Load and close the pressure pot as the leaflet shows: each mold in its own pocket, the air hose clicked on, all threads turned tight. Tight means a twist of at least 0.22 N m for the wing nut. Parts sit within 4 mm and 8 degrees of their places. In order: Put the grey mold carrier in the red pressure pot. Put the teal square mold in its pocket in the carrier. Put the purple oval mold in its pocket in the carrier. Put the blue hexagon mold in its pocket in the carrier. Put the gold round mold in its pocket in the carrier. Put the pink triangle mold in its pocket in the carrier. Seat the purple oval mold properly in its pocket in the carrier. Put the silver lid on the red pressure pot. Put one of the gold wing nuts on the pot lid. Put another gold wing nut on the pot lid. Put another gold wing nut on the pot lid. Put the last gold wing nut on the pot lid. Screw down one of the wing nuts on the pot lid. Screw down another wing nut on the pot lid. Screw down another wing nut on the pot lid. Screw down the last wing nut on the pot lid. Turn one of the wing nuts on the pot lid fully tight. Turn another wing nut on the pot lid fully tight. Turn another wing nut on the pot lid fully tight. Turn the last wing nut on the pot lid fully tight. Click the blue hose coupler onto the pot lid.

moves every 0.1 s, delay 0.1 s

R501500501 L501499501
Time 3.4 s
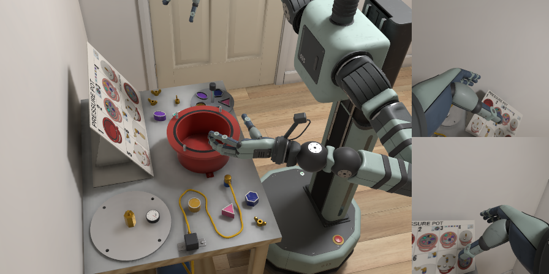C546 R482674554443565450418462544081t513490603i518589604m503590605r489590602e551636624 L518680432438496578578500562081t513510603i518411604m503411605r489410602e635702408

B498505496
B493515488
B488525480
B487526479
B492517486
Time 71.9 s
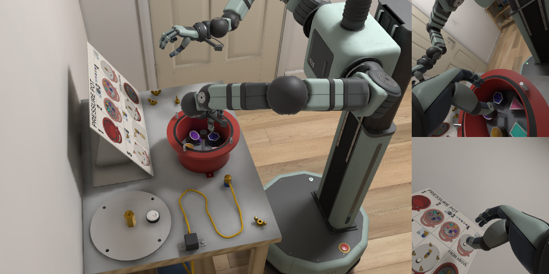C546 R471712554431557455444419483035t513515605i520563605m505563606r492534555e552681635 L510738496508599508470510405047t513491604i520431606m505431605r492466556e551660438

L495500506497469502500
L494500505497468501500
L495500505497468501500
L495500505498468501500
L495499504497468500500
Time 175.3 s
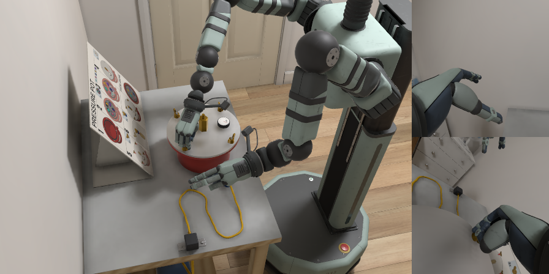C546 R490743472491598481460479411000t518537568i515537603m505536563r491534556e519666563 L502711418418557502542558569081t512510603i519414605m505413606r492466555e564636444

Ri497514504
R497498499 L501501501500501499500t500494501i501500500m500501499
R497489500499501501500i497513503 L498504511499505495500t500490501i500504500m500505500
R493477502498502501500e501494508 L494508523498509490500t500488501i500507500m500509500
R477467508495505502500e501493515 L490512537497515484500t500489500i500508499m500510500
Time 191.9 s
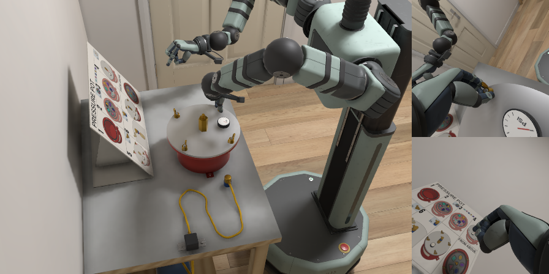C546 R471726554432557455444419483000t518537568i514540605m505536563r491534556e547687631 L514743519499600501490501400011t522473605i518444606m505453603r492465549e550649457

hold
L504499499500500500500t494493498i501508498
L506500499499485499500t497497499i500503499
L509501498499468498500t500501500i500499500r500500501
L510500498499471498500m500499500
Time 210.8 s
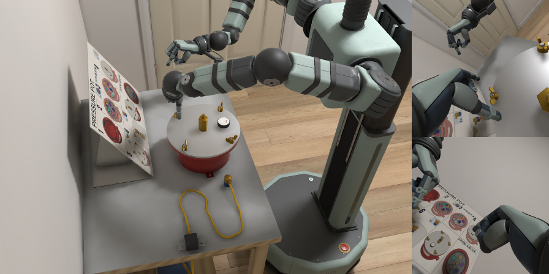C546 R471726554432557455444419483000t518537568i514540605m505536563r491534556e547687631 L480735511500600501523501403058t512508604i514412604m505463567r492466555e545659462

hold
hold
hold
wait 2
L504487496500504500500t500494501i500501500
L507474491500508501500t500490501i500504500
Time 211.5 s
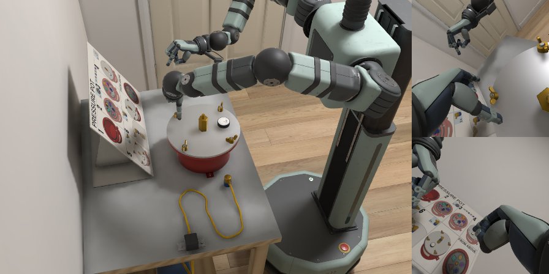C546 R471726554432557455444419483000t518537568i514540605m505536563r491534556e547687631 L480735511500600501522501402059t512510603i513415605m505463563r492466555e545659462

L516465479500514502500t500488501i500507500
L528466467500518503500t500489500i500507499
L537476457500520503500t500489500i500506499
L542489452500521503500t500489500i500506499
L544498450500521502500t500494500i500508500
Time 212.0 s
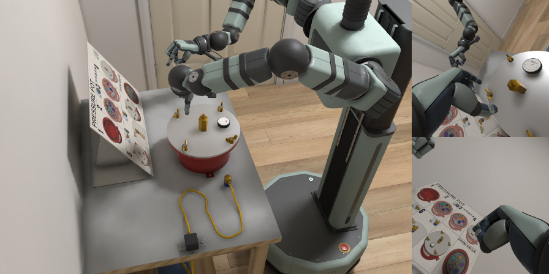C546 R471726554432557455444419483000t518537568i514540605m505536563r491534556e547687631 L492721496495600501494501400036t512493604i513426605m505463563r492466555e552647453

L544501450501521502500t500496500i500504500
L544504450501521502500t500497500i500505500
L543510452501521502500t500497500i500504500
L538525458500521502500i500504500
L530541466501521502500t502482497i502519496m500500498r500500498
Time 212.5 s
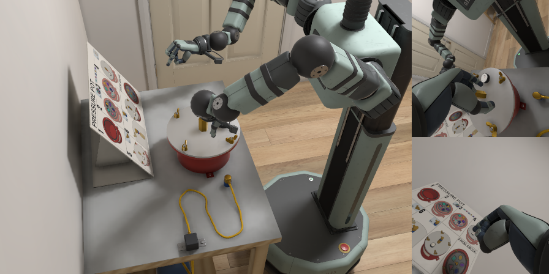C546 R471726554432557455444419483000t518537568i514540605m505536563r491534556e547687631 L514724472491599505458501409025t512487604i513434605m505463563r492466555e562638443

L519555478501520502500t501499500i500501500m501500500r500500501
L510561488501517502500r500500501
L506559494500513501500t499508501m500500501r500500501
L505552496500509501500
L504539497500505501500
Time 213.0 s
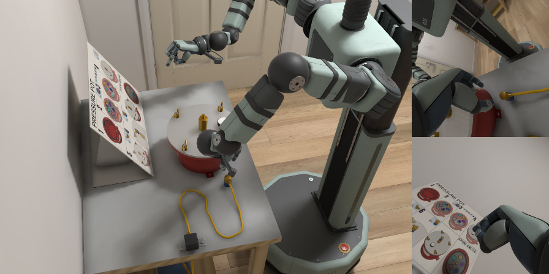C546 R470726554432557455444419483000t518537568i514540605m505536563r491534556e547687631 L521752464491599509433501426022t513485604i513436605m505463562r492466556e551651446

L502527498500502501500
L501514499
hold
hold
hold
hold
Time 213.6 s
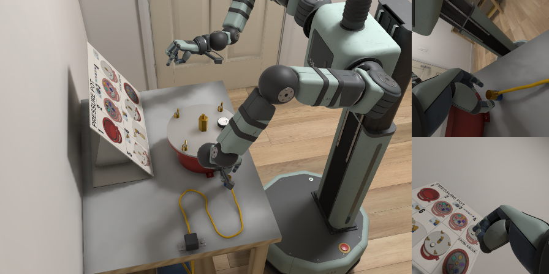C546 R471726554432557455444419483000t518537568i514540605m505536563r491534556e547687631 L521762463490599510430500428024t513486604i513436605m505463562r492466556e547661447

L500506501500501500500t500498500i500502500
L500513501t500495500i500505500
L500516501500501500500
L501513500t500496500i500505500
L501508500t500496500i500505500
L501502499500500501500i500505500
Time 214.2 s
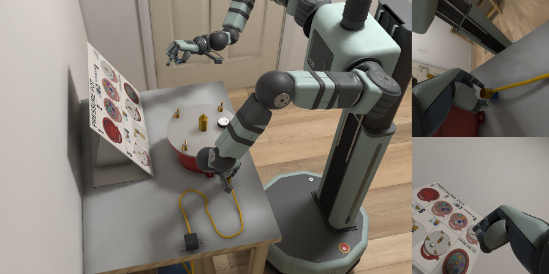C546 R471726554432557455444419483000t518537568i514540605m505536563r491534556e547687631 L521768464491599510429500429017t513481604i513441605m505463562r492466556e545665448

Lt500496500i500505500
Lt500496500i500506500
Lt500496500i500506500
Lt500496499i500506498
Lt501484495i502517493m500500498r500500498
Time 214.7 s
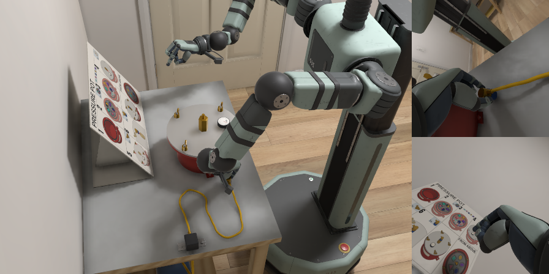C546 R471726554432557455444419483000t518537568i514540605m505536563r491534556e547687631 L521769464490599510429500429010t513477605i513446606m505463562r492466556e545666448

Lt503473489i505526487m500500497
Lt503470487i505528486r500500497
Lt503470487i506528486m500500497
Lr500500498
Lm500500497r500500498
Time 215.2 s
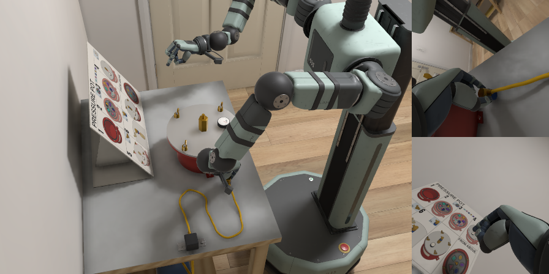C546 R471726554432557455444419483000t518537568i514540605m505536563r491534556e547687631 L521769464490599510429500429007t513476604i514448605m505463559r492466553e545666448

Lt502478491i504522490r500500498
L501497499t502486496i503515495m500500497r500500498
L502487499t501487496i502514495r500500498
L503475497m500500498r500500498
L505460492t502486496m500500498r500499498
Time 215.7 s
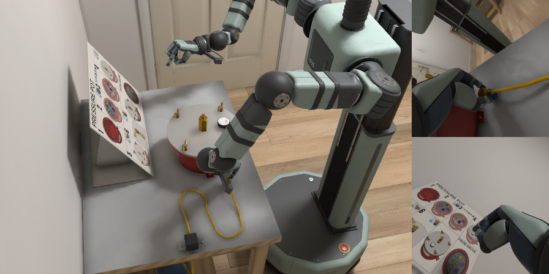C546 R471726554432557455444419483000t518537568i514540605m505536563r491534556e547687631 L521767464490599510429500429008t512476604i514448605m505463555r492466550e545664448

L508448487t502484495i502515494m500500498
L510441485t502481494i503518493m500499498r500499499
L510440487t503478492i504521491r500499499
L504440495t503475491i504523490
L497442506501501500500t503472489i505526488
